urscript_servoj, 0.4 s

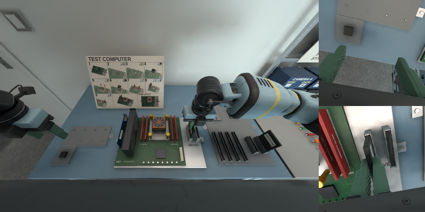R joints 104 40 -86 119 -99 91 -102, 420 -148 97, 0 0 -100, 0 -100 0, 6. L joints 126 86 -95 134 -85 94 -133, 339 375 177, 0 -1 -100, 0 -100 1, 78. Torso joints 424. Base. Head 0 50. Camera 181 0 523, 64 0 -77, 0 -100 0
servoj([1.8193, 0.6986, -1.5083, 2.0689, -1.7218, 1.5870, -1.7798]) # right
rq_move(241) # right
servoj([2.2045, 1.5026, -1.6587, 2.3303, -1.4796, 1.6389, -2.3161]) # left
rq_move(74) # left
set_torso([0.424])
set_base([0.000, 0.000, 0.0000])
set_head([0.0003, 0.8744])

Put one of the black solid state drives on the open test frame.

servoj([1.8195, 0.6993, -1.5079, 2.0699, -1.7214, 1.5864, -1.7797]) # right
rq_move(200) # right
set_base([0.000, 0.000, -0.0001])
set_head([0.0019, 0.8737])
